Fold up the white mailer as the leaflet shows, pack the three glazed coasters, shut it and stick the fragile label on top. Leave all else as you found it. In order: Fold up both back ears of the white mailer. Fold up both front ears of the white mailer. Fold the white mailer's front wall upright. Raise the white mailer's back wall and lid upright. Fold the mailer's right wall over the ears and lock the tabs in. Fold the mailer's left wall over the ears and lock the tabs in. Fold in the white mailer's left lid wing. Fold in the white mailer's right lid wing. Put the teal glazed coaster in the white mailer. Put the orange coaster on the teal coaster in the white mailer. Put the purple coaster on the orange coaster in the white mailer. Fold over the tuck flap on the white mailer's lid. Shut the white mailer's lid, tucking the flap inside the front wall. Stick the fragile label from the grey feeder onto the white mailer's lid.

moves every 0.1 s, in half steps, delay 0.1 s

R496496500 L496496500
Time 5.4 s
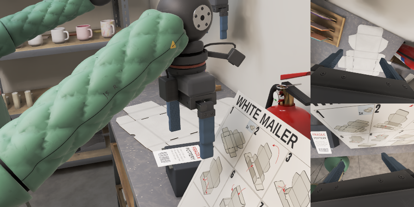C521 R509579409500600500538500408110e412578349 L543570582500600500538500408110e440532655

L496496500 B496502497
B486506490
R494494501 B473512482
B461518474
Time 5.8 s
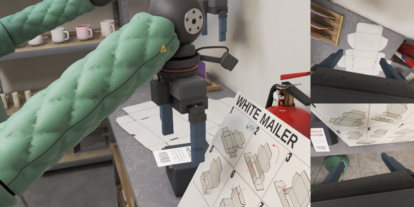C521 R499580403499600500535500406110e399579346 L539571576499600500536500407110e437531652

B452522468
B448524466
B447525464
B452524466
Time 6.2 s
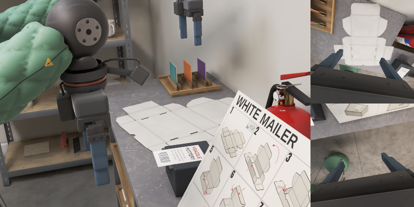C521 R465578391500600500527500404110e368579343 L519569560500600500527500404110e428531646

B459520471
B469515477
B483508487
hold
